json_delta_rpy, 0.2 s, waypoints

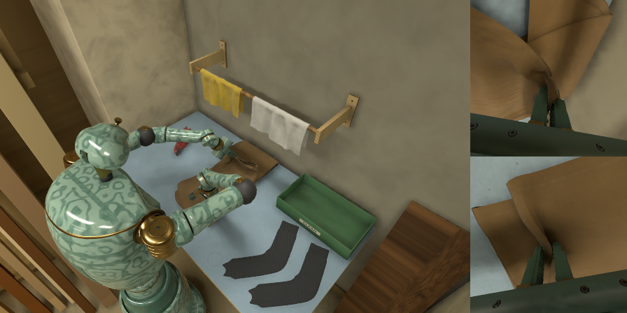R 410 -73 19, 0 0 -100, 10 99 0, 15. L 681 6 108, 52 -34 -78, 81 -8 58, 6. Base. Camera -117 -703 1158, 53 47 -70, 64 -77 -2

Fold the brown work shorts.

{"right": {"position": {"x": 0.4, "y": 3.0, "z": -0.5}, "rotation": {"roll": 0.1, "pitch": -0.3, "yaw": 0.4}, "grip": 0.09}, "left": {"position": {"x": -0.2, "y": 0.3, "z": 0.5}, "rotation": {"roll": 0.0, "pitch": -0.1, "yaw": 0.0}, "grip": 0.04}, "base": {"forward": 0.5, "left": 0.3, "turn_left": 0.0}}
